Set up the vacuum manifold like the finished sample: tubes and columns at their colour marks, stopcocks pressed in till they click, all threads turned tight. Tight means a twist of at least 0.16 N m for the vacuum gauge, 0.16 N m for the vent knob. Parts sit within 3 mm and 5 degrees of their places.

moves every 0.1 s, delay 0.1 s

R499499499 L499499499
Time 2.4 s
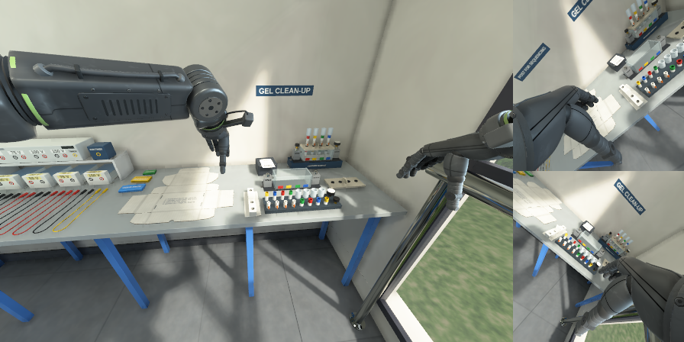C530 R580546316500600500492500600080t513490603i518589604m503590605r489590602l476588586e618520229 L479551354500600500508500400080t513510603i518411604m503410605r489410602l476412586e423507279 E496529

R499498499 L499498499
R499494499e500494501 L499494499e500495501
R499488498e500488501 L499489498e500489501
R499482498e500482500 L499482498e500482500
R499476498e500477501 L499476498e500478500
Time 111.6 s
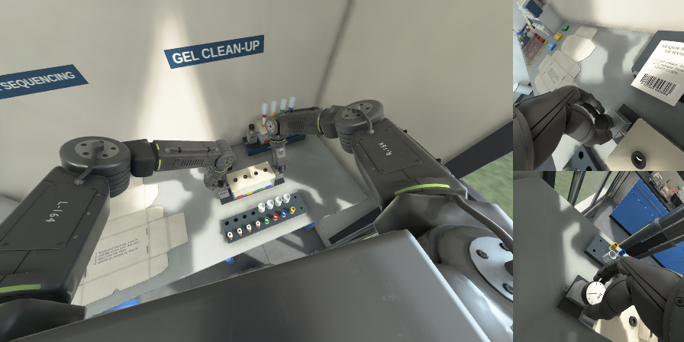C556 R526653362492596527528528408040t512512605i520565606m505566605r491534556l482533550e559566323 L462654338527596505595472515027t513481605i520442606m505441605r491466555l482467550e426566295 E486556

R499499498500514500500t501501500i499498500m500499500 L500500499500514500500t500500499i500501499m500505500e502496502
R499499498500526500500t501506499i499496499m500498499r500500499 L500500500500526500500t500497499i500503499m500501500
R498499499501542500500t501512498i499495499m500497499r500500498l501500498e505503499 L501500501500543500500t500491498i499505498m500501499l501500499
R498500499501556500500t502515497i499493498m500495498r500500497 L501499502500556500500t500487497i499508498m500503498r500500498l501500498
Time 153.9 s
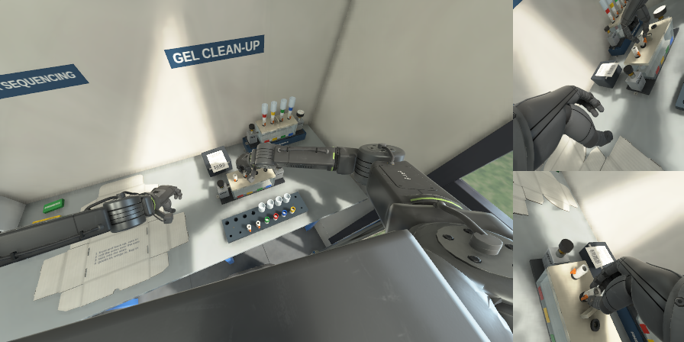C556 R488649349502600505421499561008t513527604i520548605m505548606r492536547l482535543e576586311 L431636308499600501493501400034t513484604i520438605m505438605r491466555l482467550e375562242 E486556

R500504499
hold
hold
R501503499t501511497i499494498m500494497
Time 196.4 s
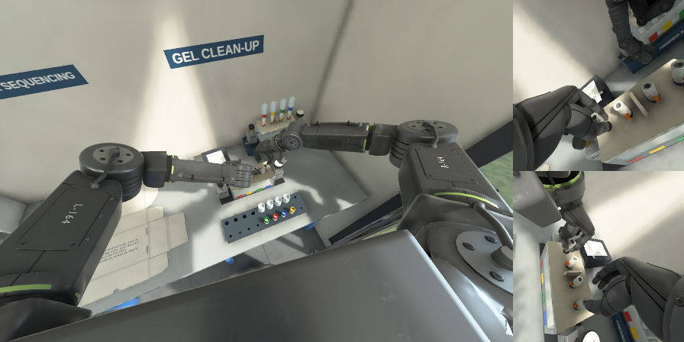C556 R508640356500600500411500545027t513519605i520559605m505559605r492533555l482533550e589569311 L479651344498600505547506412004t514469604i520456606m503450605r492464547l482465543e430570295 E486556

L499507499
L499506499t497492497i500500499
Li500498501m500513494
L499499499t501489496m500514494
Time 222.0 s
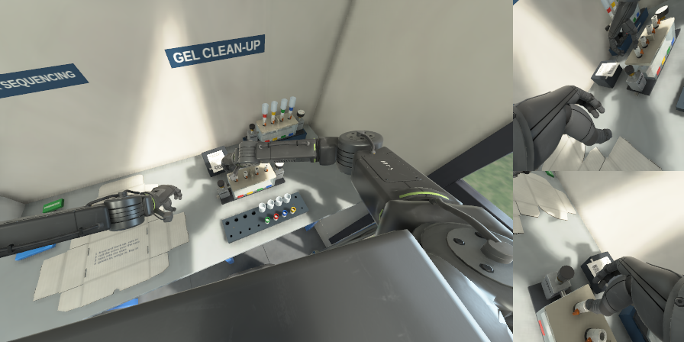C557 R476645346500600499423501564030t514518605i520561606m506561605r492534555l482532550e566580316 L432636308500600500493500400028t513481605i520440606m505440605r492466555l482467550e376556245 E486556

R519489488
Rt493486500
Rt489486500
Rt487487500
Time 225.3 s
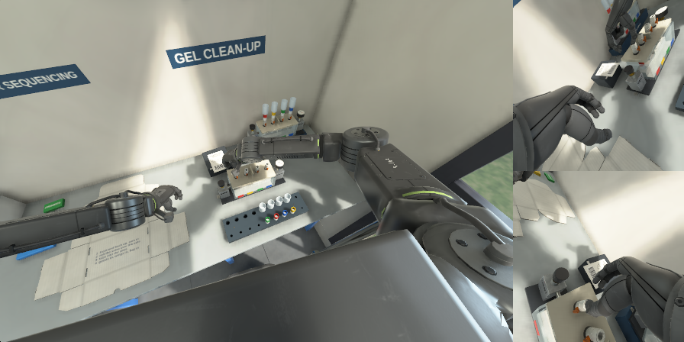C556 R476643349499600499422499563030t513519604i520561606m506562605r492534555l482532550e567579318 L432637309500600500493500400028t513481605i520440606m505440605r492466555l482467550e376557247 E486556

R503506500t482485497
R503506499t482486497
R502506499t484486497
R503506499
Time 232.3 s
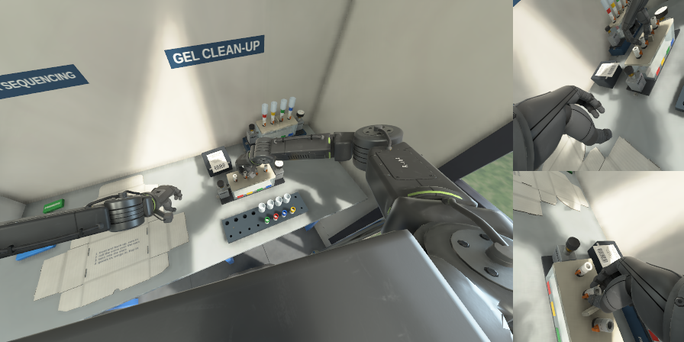C556 R489650348508600495417509555007t512529604i520549605m504549605r491535547l482535543e572577317 L431637308500600500493500400028t513481605i520440606m505440605r492466555l482467550e375556246 E486556

R500501498
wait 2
Rt500509497i499495498m500496498
R501500498t500501500i500501500m500500501
Rt500499500m500501500
Rt500499500i500502500m500502500
Rt500498500i500502500m500503500
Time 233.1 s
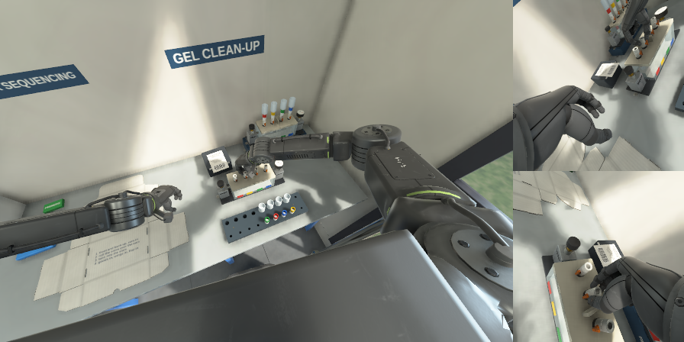C556 R489650348509599495417510555011t512526604i520551605m504550605r491535547l482535543e571577317 L431637308500600500493500400028t513481605i520440606m505440605r492466555l482467550e375556246 E486556

R501497499t500497500i500503500m500503500
R501486498t501492500i500510500m500510500r500499503l500499503
R503475496t501492500m501511500
R512476485501500501500m501508500r500499506l501498505
R523486472501501502500m501503500l500500503
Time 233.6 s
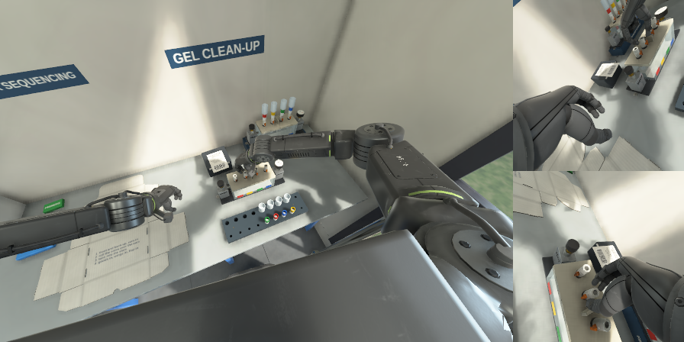C556 R489645347508600495417510554028t513519604i520560605m504560605r491534550l482534545e575574317 L431637308500600500493500400028t513481605i520440606m505440605r492466555l482467550e375556246 E486556

R532503462501501502500
R536516457501501503500r500500502l500500501e538509478
R537524455501502503500r500500502l500500501e537511475
R536527455501502503500e535513472
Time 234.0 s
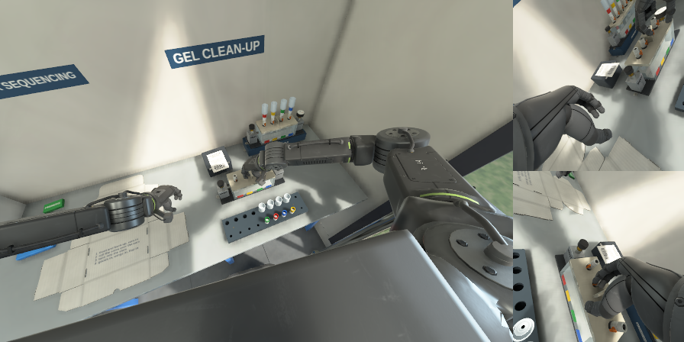C556 R499647335506600497417506556031t513518604i520561605m505562605r491534554l482534548e588576310 L431636308500600500493500400028t513481605i520440606m505440605r492466555l482467550e375556246 E486556

R536527455501502503500l500500501
R536527455501502503500
R535526457502502502500
R532524460502501502500
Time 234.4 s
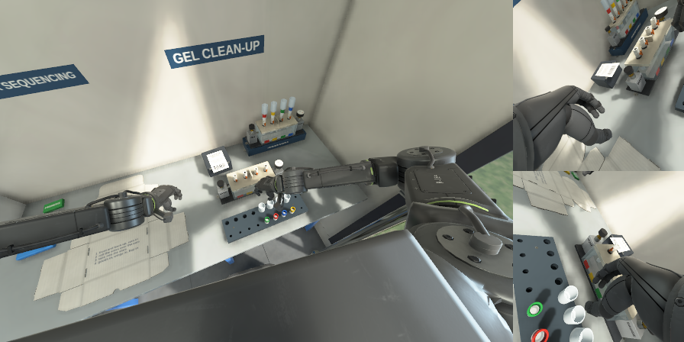C556 R512656320502600498419502558031t513517604i520561605m505562605r491534555l481534549e600581298 L431636309500600500493500400028t513481605i520440606m505440605r492466555l482467550e375556246 E486556

R526521468
R519517476500500501500
R511511486
hold
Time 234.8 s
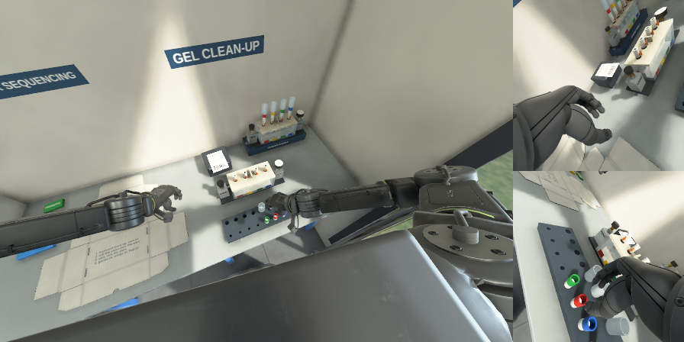C556 R519663311500600500419500559031t513517604i520561605m505562605r491534555l481534549e604583292 L431636309500600500493500400028t513481605i520440606m505440605r492466555l482467550e375556247 E486556

hold
hold
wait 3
R499500500
hold
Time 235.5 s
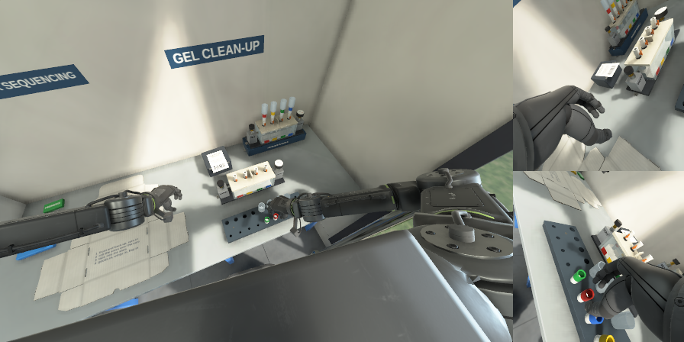C556 R520664309500600499419500559031t513517604i520561605m505562605r491534555l481534549e605583291 L431636309500600500493500400028t513481605i520440606m505440605r492466555l482467550e375556247 E486556

hold
hold
R501499499
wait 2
R500505499501501500500t500505500i500495500m500496500l501499501
R500510499
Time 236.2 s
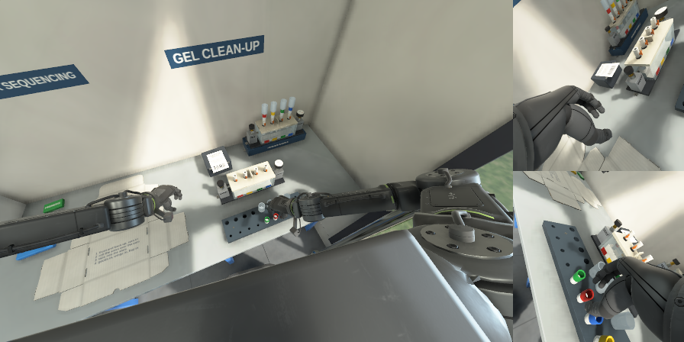C556 R520664309500600499419500559031t513517604i520561605m505562605r491534555l481534549e605583291 L431636309500600500493500400028t513481605i520440606m505440605r492466555l482467550e375556247 E486556

R500514499m500496500
R500513499t500504500i500495500m500496500
R500509499t500503500i500495500m500496500
Rt500503500i500495500m500496500
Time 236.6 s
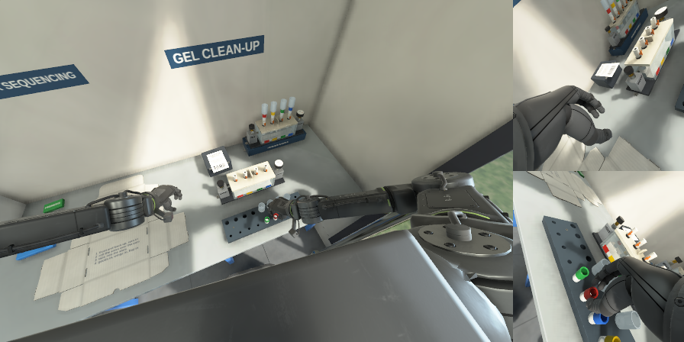C556 R520669309500600500420500559020t513523604i520555605m505556605r492534555l482533550e603586290 L431636309500600500493500400028t513481605i520440606m505440605r492466555l482467550e375556247 E486556

Rt500503500i500495500m500496500
Rt500499500i499500500m500496500
Ri500501500m500496500
R500497499m500496500
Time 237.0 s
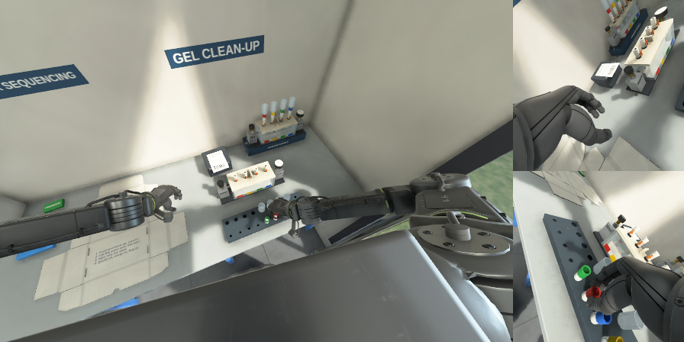C556 R520669309500600500420500559015t513524605i520552606m505551605r492534555l482533550e603586290 L431636309500600500493500400028t513481605i520440606m505440605r492466555l482467550e375556247 E486556

R499485500m500496500
R497471502500501501500m500495500
R487460510500502501500t500503499i500498499m500499499e500484513
R476456519500504500500t500506499i499496499m500499499r500500498l500500499e490487522
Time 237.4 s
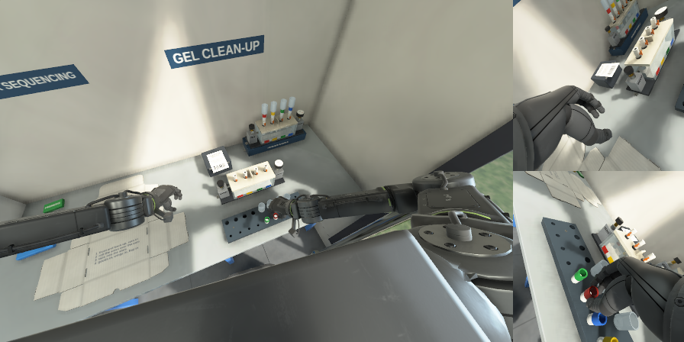C556 R520665309500600500420500560015t513523604i520553606m505548605r492534555l482533550e604585290 L431636309500600500493500400028t513481605i520440606m505440605r492466555l482467550e375556246 E486556

R464460529500505500500t500507499i499496499l500500498e477494530
R457466535500506500500t500503501i500496501m500497501r500500501l500500501
R453470539500507500500t500502501i500497501l500500501
R452471539500507500500t500502501i500496501m500496501
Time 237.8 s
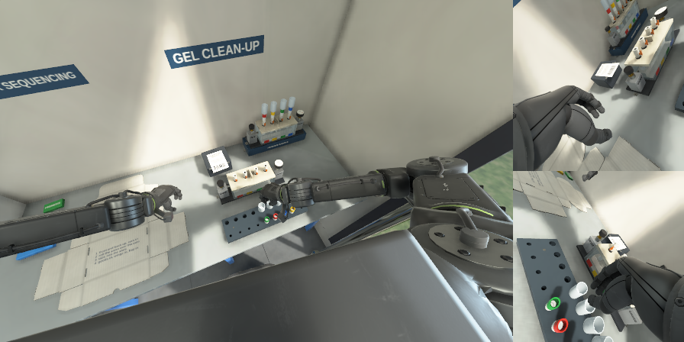C556 R507650320500600500424500565006t513528604i520548605m505546605r492534555l482533549e595582302 L431636309500600500493500400028t513481605i520440606m505440605r492466555l482467550e375556247 E486556

R452472539500507500500t500505500i500494500m500497500
R453472539501507500500t500505500
R454473537501507500500t500505500i500496499e453495526
R458475535501506500500t500505500e456492523
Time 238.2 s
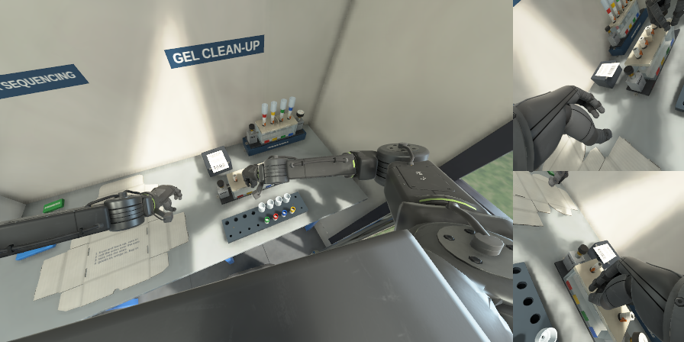C556 R493642332500600500429500570000t513532605i520544606m505542605r492534556l482533550e584582309 L431636309500600500493500400028t513481605i520440606m505440605r492466555l482467550e375556246 E486556

R466481528501505500500t500504499i499497499m500497499r500500499e463493517
R475488521t501509496i499495498m500495497r500500497l501500498e472496511
R486497511500502501500t500504498i499497499m500497499e483500505
R494503505
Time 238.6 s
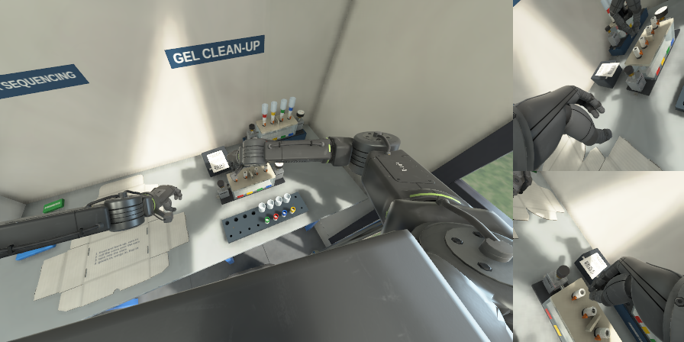C556 R480635344501600500434500575000t513535604i520541605m505541605r492534554l482533549e569580316 L431636308500600500493500400028t513481605i520440606m505440605r492466555l482467550e375556246 E486556

R499505500r500500498l500500498
hold
R502501499501500500500r500501498l500501499
Rl500501499
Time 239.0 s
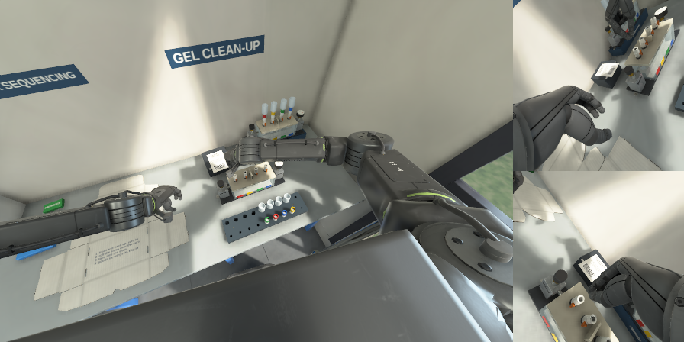C556 R478636344500600500434500575000t513535604i520542605m505541605r492533552l482533547e568581316 L431636308500600500493500400028t513481605i520440606m505440605r492466555l482467550e375556246 E486556

hold
hold
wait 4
R509498493500499500500t500502499i500499499m500500499
R517499486500498500500t500494500i501508501m500508500r500500502l500500501
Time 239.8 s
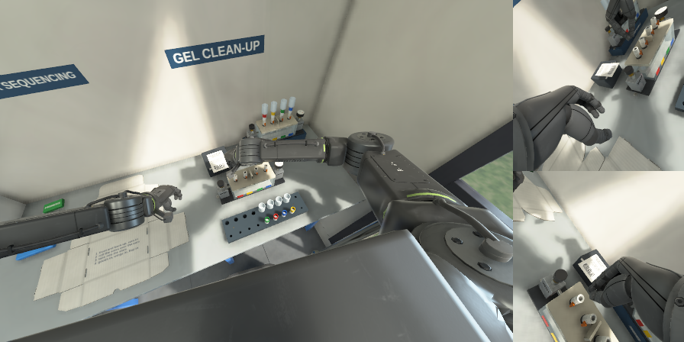C556 R478636344500600500434500575000t513535604i520542605m505541605r492534551l482534546e569581316 L431636308500600500493500400028t513481605i520440606m505440605r492466555l482467550e375556246 E486556

R528508477500497500500t500486500i501516500m501517500r500499504l500499503
R536518470500495500500t500484500i501517500m500518500
R541526465500494500500i499513499m500513500r500500502
R543528464499493500500i499507500r500500501l500500501
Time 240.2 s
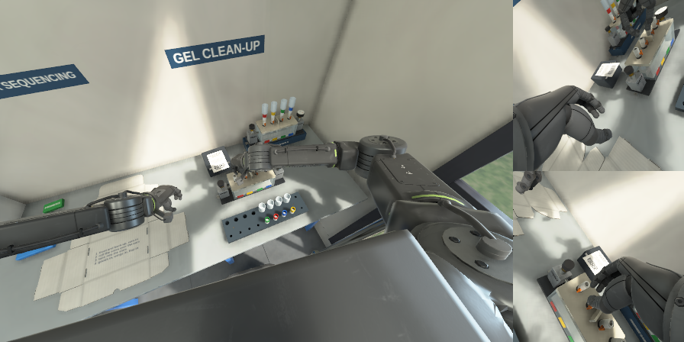C556 R488640337500600501431499572023t513522604i521557605m506557605r492533555l482533549e581583311 L431636308500600500493500400028t513481605i520440606m505440605r492466555l482467550e375556246 E486556

R543529463499494500500e538502476
R543530463499494500500
R543530463500494500500
R543529463500493500500
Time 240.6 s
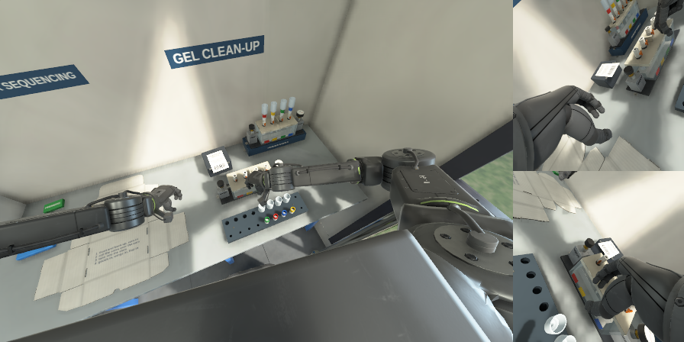C556 R501649326500600500426499567030t513518604i520561605m506561605r492533555l482533549e591584304 L431637309500600500493500400028t513481605i520440606m505440605r492466555l482467550e375557246 E486556

R540528465500493500500
R537526467499494500500
R530523474499496499500
R523518481
